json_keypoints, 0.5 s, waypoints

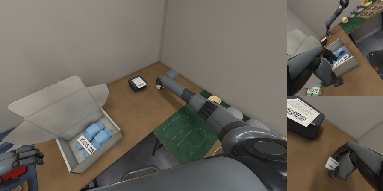R 729 -291 837, 2 0 -100, 100 10 2, 39, tips 17 18 123, 26 73 125, 6 73 124, -15 71 121. L 241 387 1021, 4 -6 -100, -59 81 -7, 60, tips 17 -9 123, 27 -85 125, 6 -85 124, -16 -85 121. Base. Head -12 50. Camera 125 -16 1476, 63 -13 -77, -21 -98 0
{"right": {"points": [726.1, -290.3, 957.2, 699.7, -293.6, 836.5, 758.5, -287.9, 838.0], "thumb": [16.8, 17.7, 123.4], "index": [25.9, 73.2, 124.8], "middle": [5.6, 73.5, 124.2], "ring": [-14.8, 71.3, 121.0]}, "left": {"points": [236.4, 393.6, 1141.2, 217.8, 419.2, 1018.7, 264.7, 354.6, 1024.2], "thumb": [16.9, -8.5, 123.4], "index": [27.0, -84.7, 124.7], "middle": [5.6, -85.1, 124.3], "ring": [-16.0, -85.1, 121.1]}, "base": [0.0, 0.0, 0.000], "head": [-0.209, 0.874]}

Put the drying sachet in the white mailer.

{"right": {"points": [725.6, -290.9, 991.5, 707.4, -293.3, 871.0, 749.6, -289.2, 872.0], "thumb": [17.3, 28.2, 122.4], "index": [25.9, 67.0, 123.6], "middle": [5.6, 69.1, 123.9], "ring": [-14.7, 68.6, 120.0]}, "left": {"points": [236.5, 393.6, 1141.1, 217.7, 419.4, 1018.7, 264.8, 354.5, 1024.2], "thumb": [17.0, -8.1, 123.3], "index": [26.8, -85.3, 124.7], "middle": [5.6, -85.3, 124.3], "ring": [-15.9, -84.7, 121.1]}, "base": [-0.2, 0.0, 0.000], "head": [-0.207, 0.872]}
